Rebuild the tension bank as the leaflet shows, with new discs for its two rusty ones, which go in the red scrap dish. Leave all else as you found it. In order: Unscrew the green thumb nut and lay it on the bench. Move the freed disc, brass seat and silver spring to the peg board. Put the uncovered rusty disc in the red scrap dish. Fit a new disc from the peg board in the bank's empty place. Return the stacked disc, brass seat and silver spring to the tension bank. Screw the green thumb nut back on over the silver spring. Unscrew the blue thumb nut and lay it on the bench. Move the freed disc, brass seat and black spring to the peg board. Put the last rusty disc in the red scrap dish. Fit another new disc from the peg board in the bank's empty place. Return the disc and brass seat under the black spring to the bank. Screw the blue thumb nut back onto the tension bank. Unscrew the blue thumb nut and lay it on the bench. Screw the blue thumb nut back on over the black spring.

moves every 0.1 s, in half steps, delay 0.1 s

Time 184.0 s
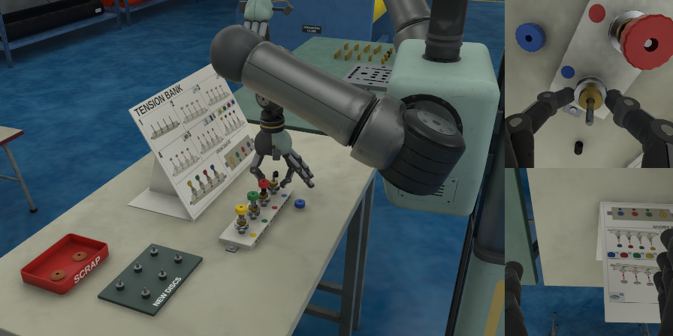C527 R504599623500600499469499405126t500425645i523574647m500574647r477574647e578527604 L512663546504600500400504501028t500524646i523409638m500479647r477406636e494563480

Lt500501500m500499500
Lt500503500m500497500
L502498496t500504499i500494496m500495499r500498499
Lt500503499i500494495r500495496
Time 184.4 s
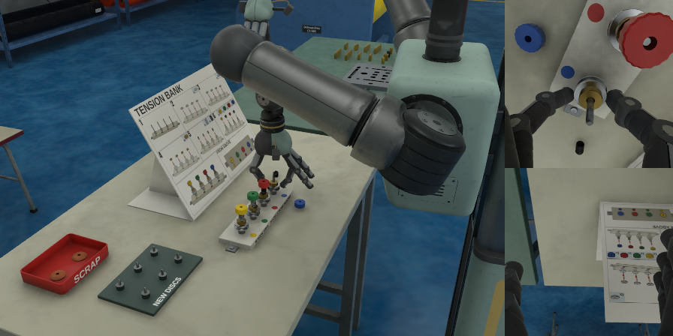C527 R504599623499600499469499405126t500425645i523574647m500574647r477574647e578527604 L512663546504600499400504502031t500526646i523411640m500477647r477406636e494563480

L502496496m500497500r500494495
L501480498i500496497r500496496
L501460498i500490492e510472496
L501442498i500489491
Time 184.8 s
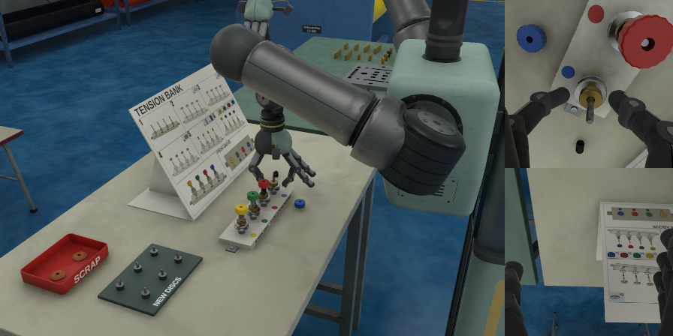C527 R504599623500600499469499405126t500425645i523574647m500574647r477574647e577527604 L512660546504600500400504502037t500529645i523408638m500473647r477402633e495559479

L503432497t500499500m500501500r500495495
L508444492500492500500t500498500m500503500r500495495
L514472488500480500500t500495499i500498499m500507498r500497497
L524498480500452500500t500498500i500497497m500501500r500495495
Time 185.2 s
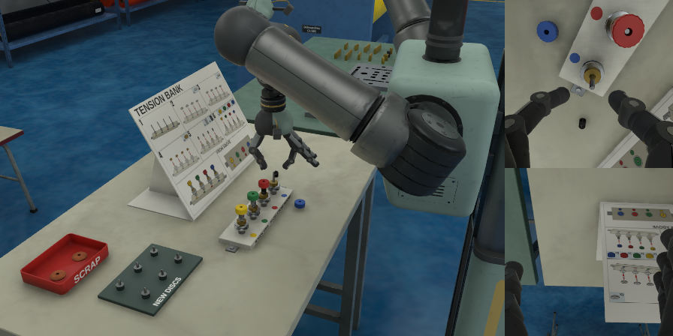C527 R504598623499600499469499405126t500425645i523574647m500574647r477574647e577527604 L513649546504600500400504500036t500528645i523401632m500474647r477403634e496554476

L534518471500420500500i500497497
L542526467500406500500e478536491
L544528466500406500500e483528493
L541526469500408500500e493510495
